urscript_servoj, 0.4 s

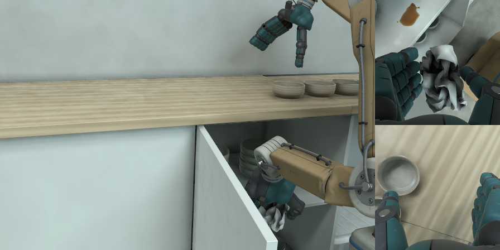R joints 76 4 51 37 -105 0, 697 35 1022, 8 42 -90, 86 43 28, 156, tips 0 -96 181, 43 93 184, 14 93 184, -14 93 184, -43 93 184. L joints -28 12 114 38 -59 28, 320 244 609, 46 -34 -82, -75 -65 -15, 82, tips 0 60 180, 43 -47 184, 14 -47 184, -14 -47 184, -43 -47 184. Torso joints 456. Camera -563 826 1164, 90 -31 -29, -32 -95 3
servoj([1.3219, 0.0760, 0.8923, 0.6543, -1.8274, 0.0035]) # right
rq_move(0) # right
set_thumb([0.000, -0.096, 0.181]) # right
set_index([0.043, 0.093, 0.184]) # right
set_middle([0.014, 0.093, 0.184]) # right
set_ring([-0.014, 0.093, 0.184]) # right
set_little([-0.043, 0.093, 0.184]) # right
servoj([-0.4840, 0.2164, 1.9961, 0.6653, -1.0349, 0.4821]) # left
rq_move(122) # left
set_thumb([0.000, 0.060, 0.180]) # left
set_index([0.043, -0.047, 0.184]) # left
set_middle([0.014, -0.047, 0.184]) # left
set_ring([-0.014, -0.047, 0.184]) # left
set_little([-0.043, -0.047, 0.184]) # left
set_torso([0.456])

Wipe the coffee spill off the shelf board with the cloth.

servoj([1.3269, 0.0763, 0.8873, 0.6556, -1.8257, 0.0027]) # right
servoj([-0.4833, 0.2174, 1.9976, 0.6660, -1.0353, 0.4823]) # left
rq_move(146) # left
set_thumb([0.000, 0.057, 0.180]) # left
set_index([0.043, -0.046, 0.184]) # left
set_middle([0.014, -0.046, 0.184]) # left
set_ring([-0.014, -0.046, 0.184]) # left
set_little([-0.043, -0.046, 0.184]) # left
set_torso([0.453])
